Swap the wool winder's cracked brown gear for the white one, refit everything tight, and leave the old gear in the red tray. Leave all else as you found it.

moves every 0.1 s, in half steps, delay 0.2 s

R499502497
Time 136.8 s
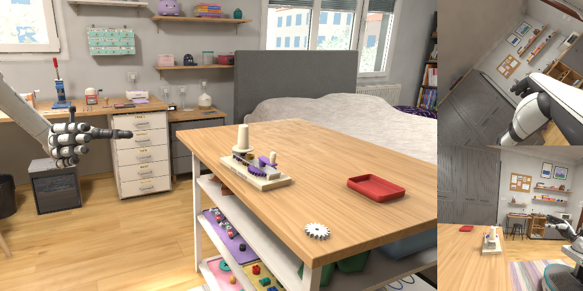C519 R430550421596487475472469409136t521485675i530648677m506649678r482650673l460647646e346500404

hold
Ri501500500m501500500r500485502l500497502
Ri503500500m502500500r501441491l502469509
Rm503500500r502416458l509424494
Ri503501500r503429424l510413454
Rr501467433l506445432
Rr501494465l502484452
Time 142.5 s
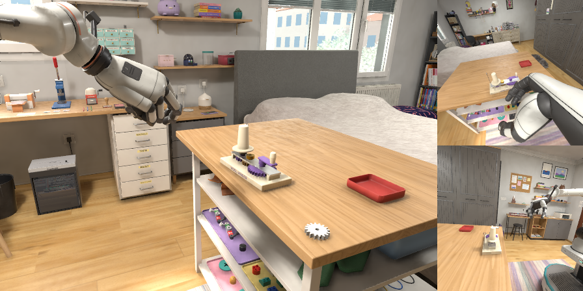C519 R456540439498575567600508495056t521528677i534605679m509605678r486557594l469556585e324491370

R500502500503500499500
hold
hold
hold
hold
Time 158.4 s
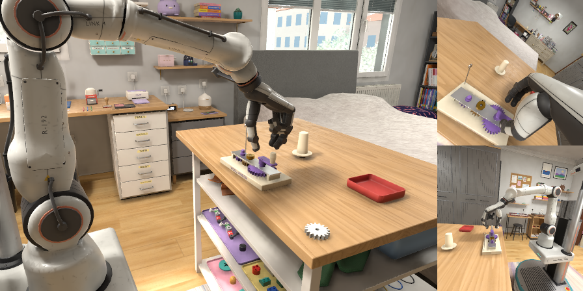C519 R532569460500600500588500547046t521533677i534600678m509599678r486557594l469555584e421491383

hold
hold
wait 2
R500502500
hold
R498502499
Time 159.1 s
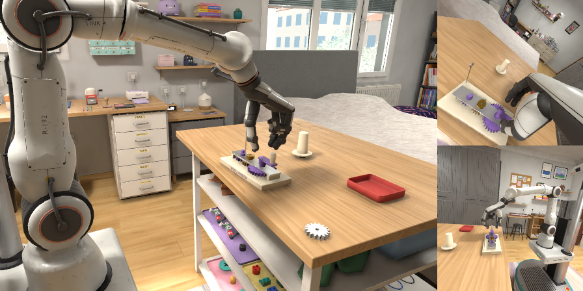C519 R533569460499600500588500547046t521533677i534600678m509599678r486557594l469555584e421491383

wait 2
R501520498500504500500
R501538498498506499500
R499544497
R499536497501502498500
R499530497
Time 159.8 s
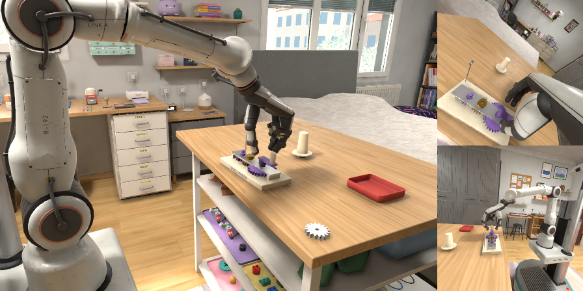C519 R533574460500600499589501545046t521533677i534600678m509599678r486557594l469555584e422491384

R498520499
R498512499
hold
hold
hold
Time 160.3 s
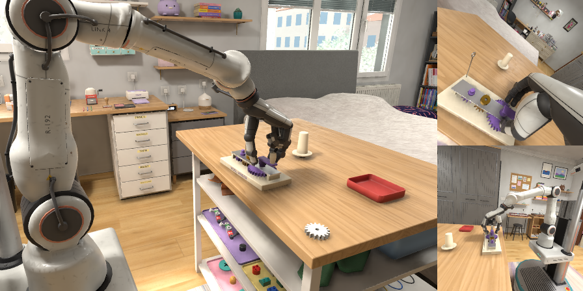C519 R533580460500600500590500544046t521533677i534600678m509599678r486557594l469555584e423491384

Rt500505500i500495500m500495500
hold
Ri500495500m500495500
Rt500504500i500495500m500495500
Rt500504500i500495500m500495500
Ri500495500m500495500
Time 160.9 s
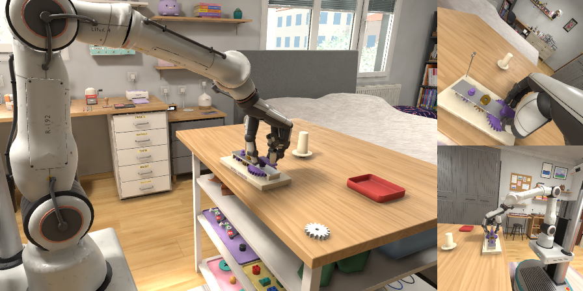C519 R533580460500600500590500544033t522539677i534593678m509592678r486557594l469555584e423491384

Rt500504500i500495500m500495500
Rt500504500i500495500m500495500
Rt500504500i500495500m500495500
Rt500501500i500495500m500499500
Ri500499500m500499500
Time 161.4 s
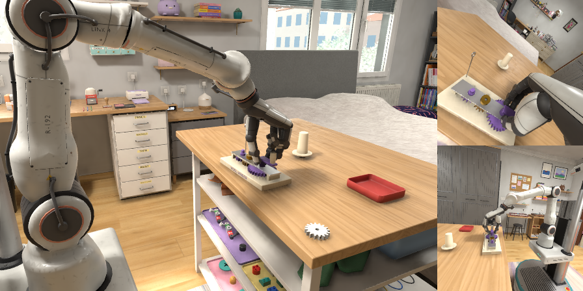C519 R533580460500600500590500544022t522543677i534586678m509586678r486557594l469555584e423491384

Rt501514496i499494498m499494497r500500498l501500498
Rt502528491i498488495m499487494r500500496l501501496
Rt504538486i497483493m499482492r500500496
R501498498t504536486m499483492r500500496l501501496
R501492498i497483493r500500496l501501497
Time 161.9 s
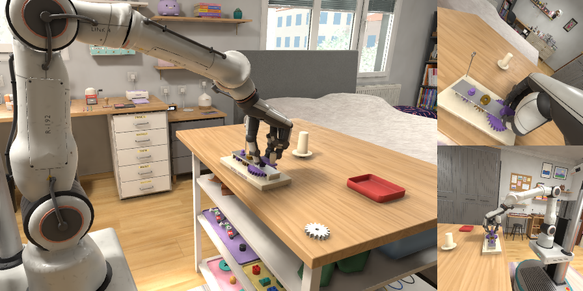C519 R533580460500600500590500544018t522545676i534584678m509584677r486557590l470556581e423491384

R499488497i497483494r500500496l501501497
R499486497m499483492r500501496l500501497
R501486498r500501496l500501497
R500492500
R498492499i497482493r499501496l500501497
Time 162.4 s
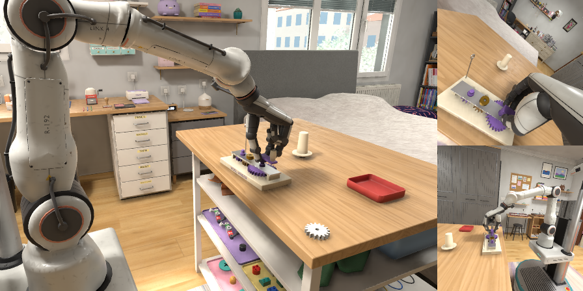C519 R533577460500600500590500544018t522546676i534585678m510585677r486558584l470558576e422491384

R498492499
R498492499
Rr500502498l500501499
hold
hold
